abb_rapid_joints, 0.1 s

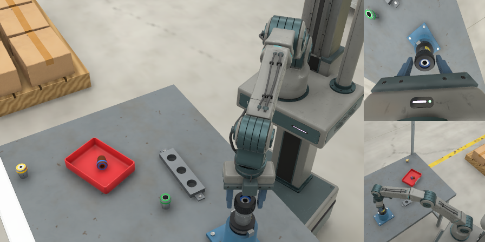R joints -21 48 2 53 -2 80 -18, 672 242 191, 0 0 -100, -65 76 0, 61. Torso joints 511. Base. Camera 1307 595 1096, -56 -48 -67, -65 76 0
MoveAbsJ [-20.6,47.6,2.3,52.7,-1.6,79.6,-17.9], vmax, fine, tool0;
g_MoveTo 61.4;
Set_torso [511.5];
Set_base [0.0,0.0,0.0];

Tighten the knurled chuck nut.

MoveAbsJ [-18.6,47.9,6.7,52.5,-4.9,79.8,-45.4], vmax, fine, tool0;
Set_base [0.2,0.0,0.0];
